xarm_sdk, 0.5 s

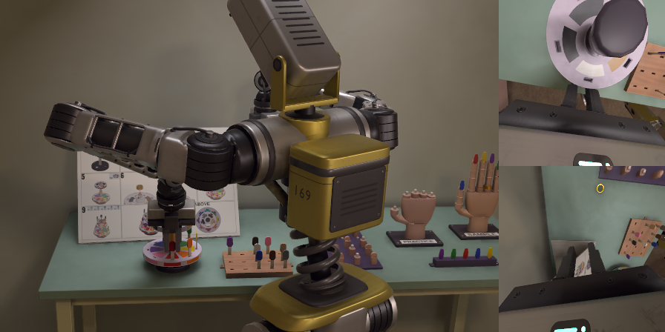R 499 -260 232, 0 0 -100, -98 20 0, 24. L 368 116 83, 15 -9 -98, -50 -86 1, 16. Base. Camera -931 851 774, 76 -57 -31, -59 -81 3
right.set_servo_cartesian([499.4, -260.0, 232.0, 180.0, -0.2, -101.6])
right.set_gripper_position(184)
left.set_servo_cartesian([368.1, 115.8, 82.9, 179.6, -10.0, -30.2])
left.set_gripper_position(122)
base.move(0.0, 0.0, 0.0)

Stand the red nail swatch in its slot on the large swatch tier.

right.set_servo_cartesian([499.8, -259.8, 231.9, 180.0, -0.2, -101.6])
left.set_servo_cartesian([367.7, 116.5, 80.9, 179.6, -10.0, -29.7])
left.set_gripper_position(184)
base.move(-0.1, 0.0, 0.0)
